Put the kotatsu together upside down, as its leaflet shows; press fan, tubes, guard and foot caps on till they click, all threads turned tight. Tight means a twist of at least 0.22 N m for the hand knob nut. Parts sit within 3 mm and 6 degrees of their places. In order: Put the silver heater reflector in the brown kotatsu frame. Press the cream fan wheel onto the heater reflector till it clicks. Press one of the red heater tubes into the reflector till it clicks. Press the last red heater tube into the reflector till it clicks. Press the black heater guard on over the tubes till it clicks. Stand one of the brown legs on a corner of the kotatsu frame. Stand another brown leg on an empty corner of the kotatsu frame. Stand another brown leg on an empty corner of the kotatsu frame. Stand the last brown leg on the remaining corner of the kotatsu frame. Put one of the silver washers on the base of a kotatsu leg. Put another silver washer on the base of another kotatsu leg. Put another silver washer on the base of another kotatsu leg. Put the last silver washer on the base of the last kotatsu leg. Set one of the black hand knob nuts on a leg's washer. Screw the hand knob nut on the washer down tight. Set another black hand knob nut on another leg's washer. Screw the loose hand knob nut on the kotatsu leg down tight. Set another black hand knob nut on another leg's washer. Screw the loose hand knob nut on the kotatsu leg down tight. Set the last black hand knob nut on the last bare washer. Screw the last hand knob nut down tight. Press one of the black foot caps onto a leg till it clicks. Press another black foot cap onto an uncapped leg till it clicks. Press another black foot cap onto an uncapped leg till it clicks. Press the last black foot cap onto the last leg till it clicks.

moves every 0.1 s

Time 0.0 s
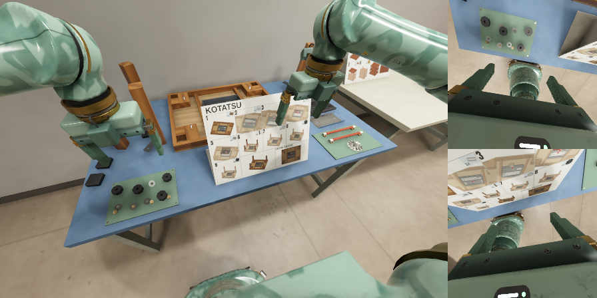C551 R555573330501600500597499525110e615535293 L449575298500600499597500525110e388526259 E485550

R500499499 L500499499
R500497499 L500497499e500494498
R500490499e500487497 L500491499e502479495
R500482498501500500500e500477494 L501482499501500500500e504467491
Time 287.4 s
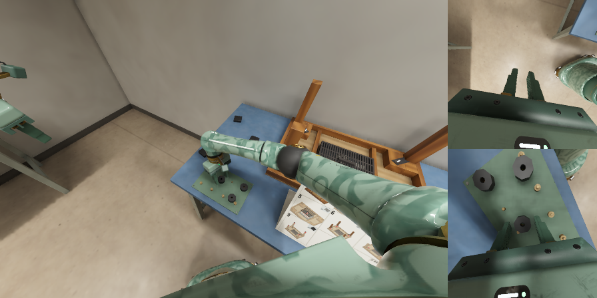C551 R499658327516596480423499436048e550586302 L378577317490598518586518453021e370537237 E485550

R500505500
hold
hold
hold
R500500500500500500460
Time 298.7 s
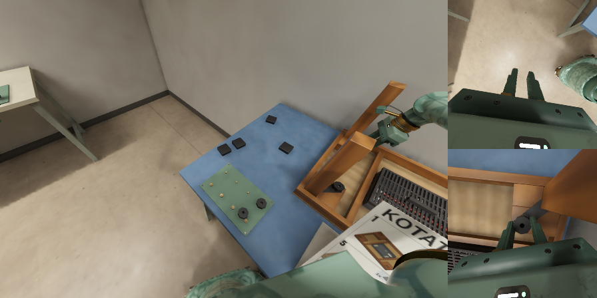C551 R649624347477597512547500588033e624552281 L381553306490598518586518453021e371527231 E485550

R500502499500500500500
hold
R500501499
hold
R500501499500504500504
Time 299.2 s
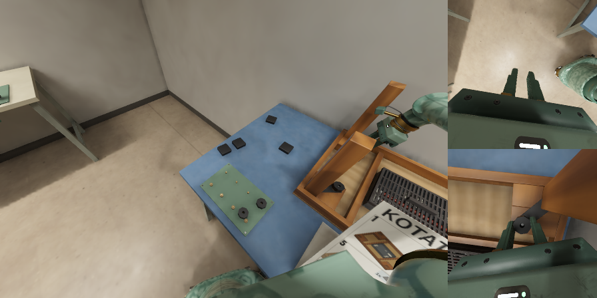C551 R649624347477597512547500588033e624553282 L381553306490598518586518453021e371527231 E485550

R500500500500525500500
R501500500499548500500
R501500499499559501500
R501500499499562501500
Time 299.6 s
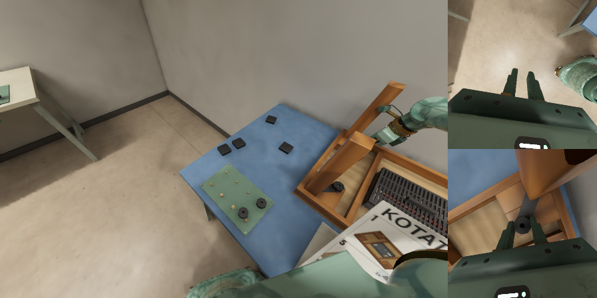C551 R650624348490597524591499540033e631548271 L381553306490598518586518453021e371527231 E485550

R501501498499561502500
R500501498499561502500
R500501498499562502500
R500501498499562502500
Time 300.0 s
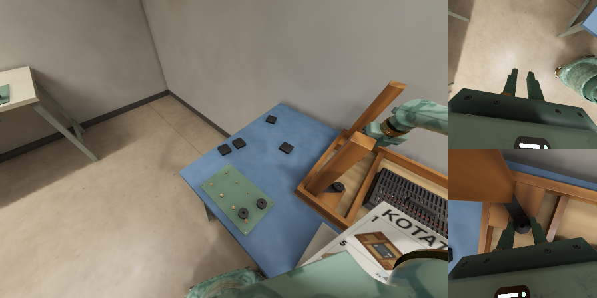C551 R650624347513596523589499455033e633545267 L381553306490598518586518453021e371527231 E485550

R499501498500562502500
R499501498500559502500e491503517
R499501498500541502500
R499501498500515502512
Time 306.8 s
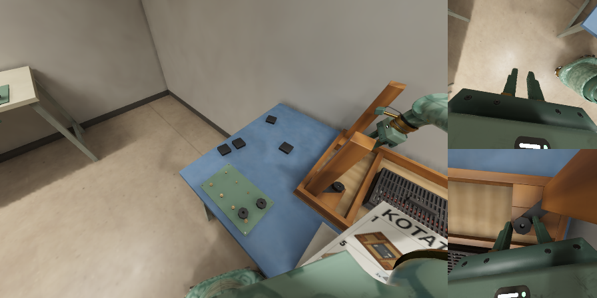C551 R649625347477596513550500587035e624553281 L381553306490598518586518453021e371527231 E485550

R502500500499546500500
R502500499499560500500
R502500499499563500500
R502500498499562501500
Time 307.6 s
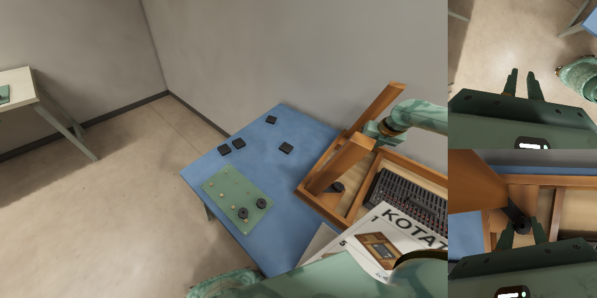C551 R650624347517596520579500438035e632546268 L381553306490598518586518453021e371527231 E485550

R500500498500561502500
R500500498500542501500
R499500498500518501510
R499500499501484501500
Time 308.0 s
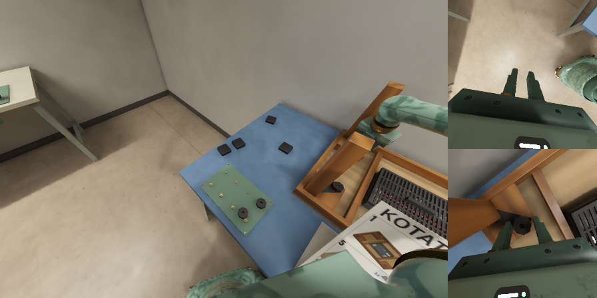C551 R650625347523597511543500410045e629547273 L381554307490598518586518453021e371527231 E485550

R499500499501456501500
R500499500501441500500
R500499500501437500500
R499499500501438499500
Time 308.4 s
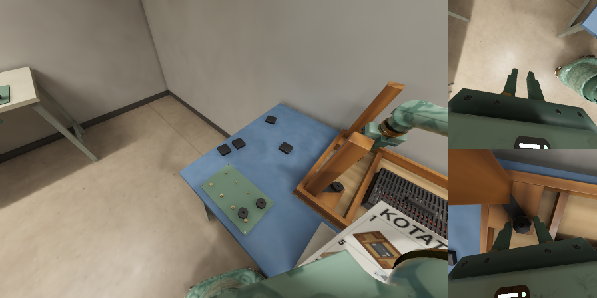C551 R650625347507597524595501469045e632546268 L381554307490598518586518453021e371527231 E485550

R499499500501440499500
R499499500501439500500
R499499500501438500500
R499500500501436499500e484511527
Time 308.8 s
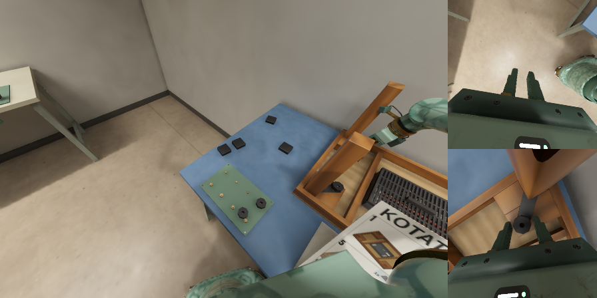C551 R650625347488597523590501544045e631548271 L381554307490598518586518453021e371527231 E485550

R499500500501438499500
R498498500502455500500
R498500498501479500484
R501500499499513499500
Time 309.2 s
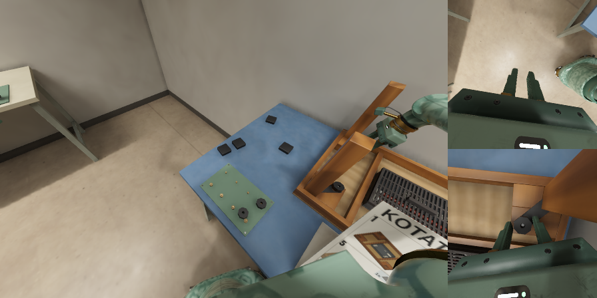C551 R649625347477596513548500588036e624553281 L381553306490598518586518453021e371527231 E485550

R502500500499542500500
R502500500499559500500
R502500499499563501500
R502500499499562501500
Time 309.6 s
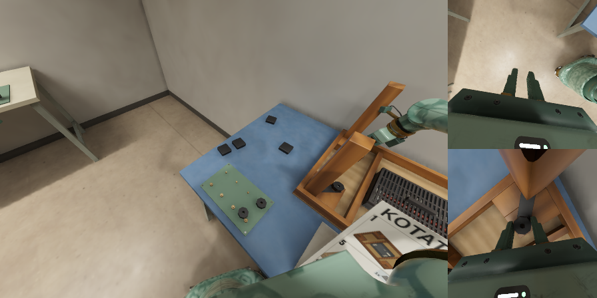C551 R650625348494597526597499526035e631547270 L381554307490598518586518453021e371527231 E485550

R501500498499561502490
R501500498499561502500
R501501498499562502500
R501501498499562502500
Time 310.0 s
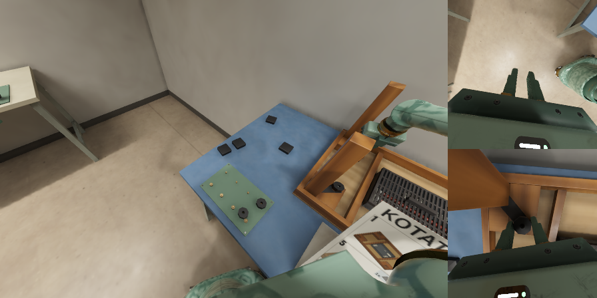C551 R650625348516596521582499442035e632546268 L381554306490598518586518453021e371527231 E485550

R500501498500563502500
R500500498500548502500e492502516
R500500499501523501500
hold
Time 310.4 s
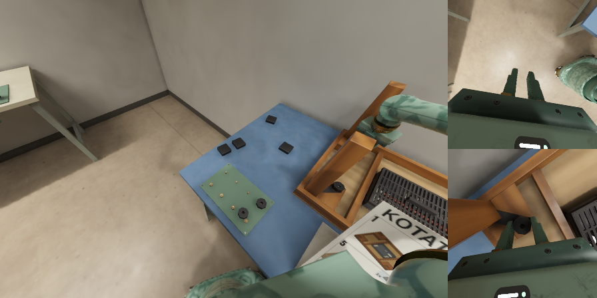C551 R650624347524597510540500408035e630547273 L381553306490598518586518453021e371527231 E485550

hold
R500500499500496501510
R499500499500475501500
R499500500501452501500
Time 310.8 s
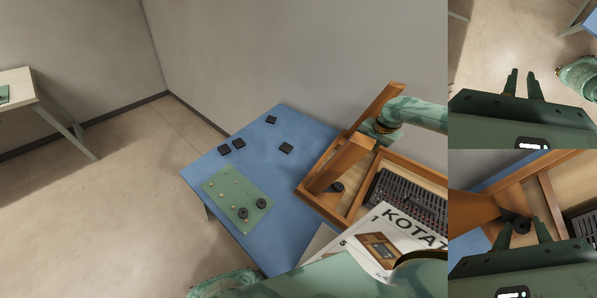C551 R650625347520597515560500420045e630546272 L381553306490598518586518453021e371527231 E485550

R499499500502439500500
R499499500502438500500
R499499500501439500500
R500499500501440499500
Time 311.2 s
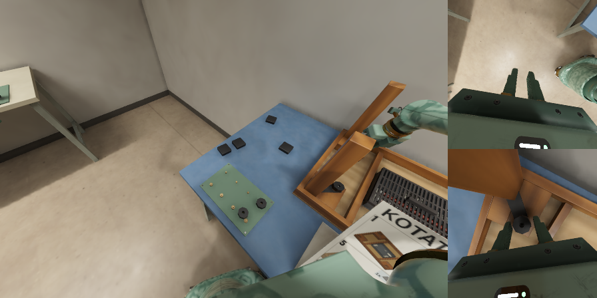C551 R650625347503597525599501484045e633545267 L381553306490598518586518453021e371527231 E485550

R499499500501439499500
R499499500501438499500
R498500500501437500500
R498500500501439500500
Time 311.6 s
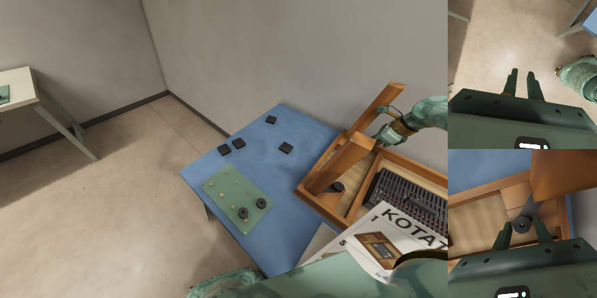C551 R649625347480596517568501574045e629550274 L381553306490598518586518453021e371527231 E485550

R498500499501459500500
R499500499501485499484
R502499500500519499500e511489486
R502499500499546500500
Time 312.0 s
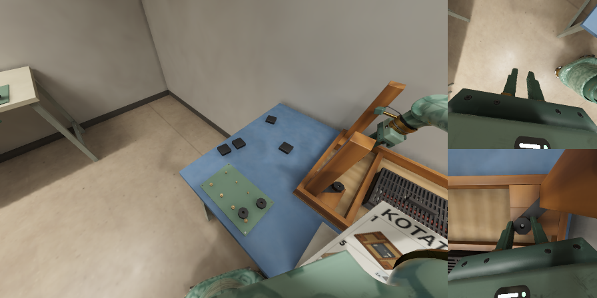C551 R649625347478597515556500583035e625552279 L381553306490598518586518453021e371527231 E485550

R502500499499560500500
R502500499498564501500
R502500498499563501490
R501500498499561502500
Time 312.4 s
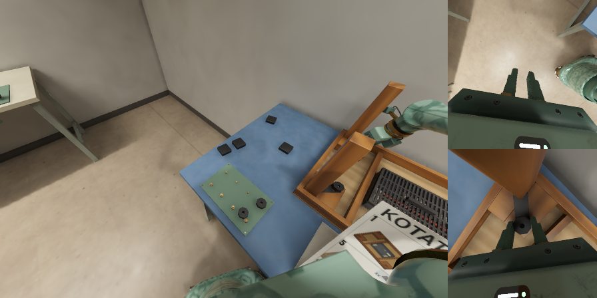C551 R650625347501597526600499500033e632546268 L381554307490598518586518453021e371527231 E485550

R501500499500561502500
R501500499500562502504
R501500499500563502500
R501500499500561502500
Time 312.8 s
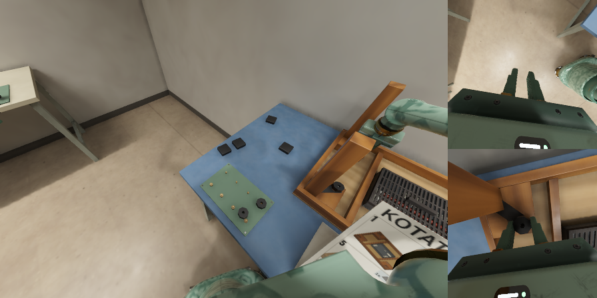C551 R650625347521597516563500422033e631546269 L381554306490598518586518453021e371527231 E485550

R500499499500542502500
R500499500501517501512
R500499500501484501500
R499500500501456500500
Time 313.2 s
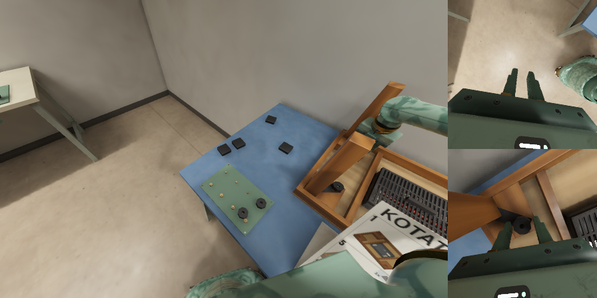C551 R650625347522597513549500413045e630547272 L381553306490598518586518453021e371527231 E485550

R499500500501441500500
R499500500501438500500
R499499500501439500500
R500499500501439499500
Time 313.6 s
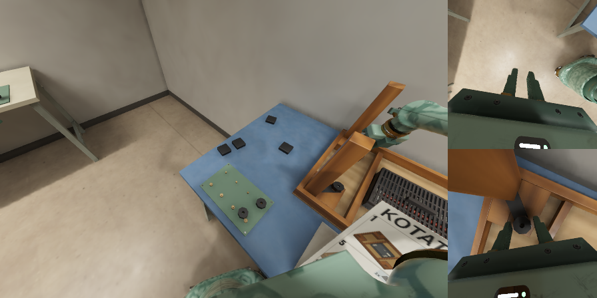C551 R650625347502597526600501490045e632546267 L381554306490598518586518453021e371527231 E485550

R499499500501438499500
R499499500501438500500e490506519
R498500499501438500500
R499498501502437499500
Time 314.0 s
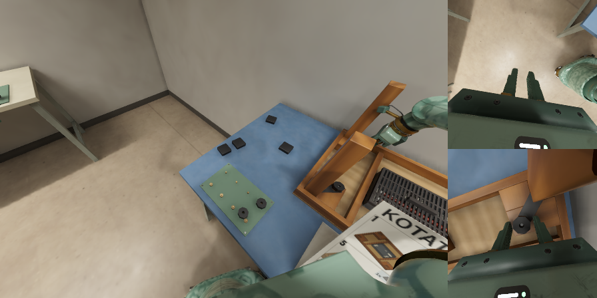C551 R649625347481597518571500571045e629548274 L381553306490598518586518453021e371527231 E485550

R498500498501454499500
R499500499500479500484
R501500499499513500500
R501500500499542500500
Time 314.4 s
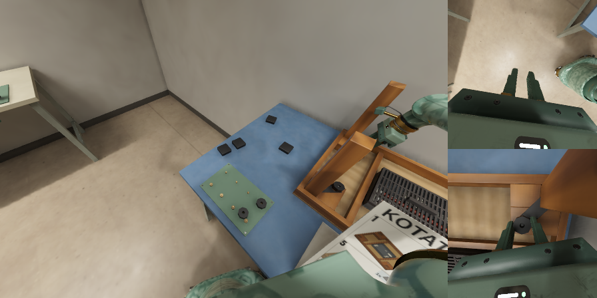C551 R649625347479597516561500580034e625552280 L381553306490598518586518453021e371527231 E485550

R502500500499559500491
R502500499499563500500
R502500499499563501500
R501500499500562501504
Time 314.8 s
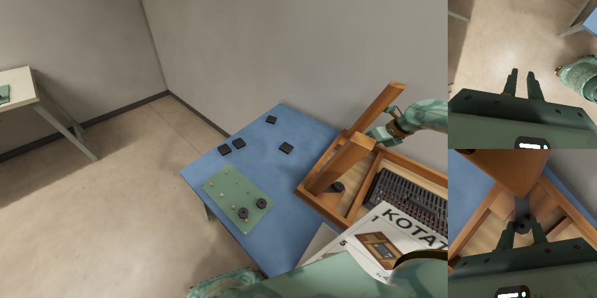C551 R650625347499597526600500504033e632546268 L381553306490598518586518453021e371527231 E485550

R501500499500560501500
R501500498499561502500
R501500498499562502500
R500500498500562501500e491501519
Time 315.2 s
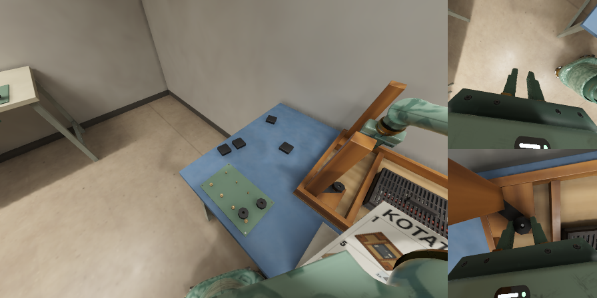C551 R650625347519597517566500425033e632546269 L381553306490598518586518453021e371527231 E485550

R500500499500547500500
R500500499500523500500
hold
hold
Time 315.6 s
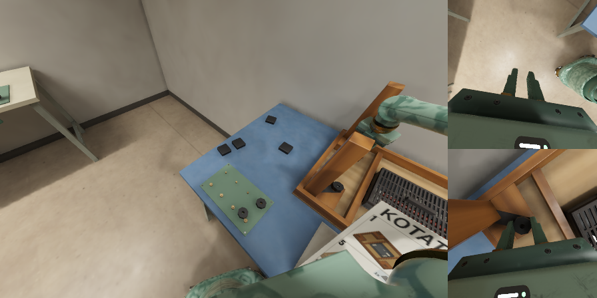C551 R650625347524597510540500408033e629547274 L381554307490598518586518453021e371527231 E485550

R500500499500495500512
R500500499501475500500
R499500499501452500500
R499499500501440500500
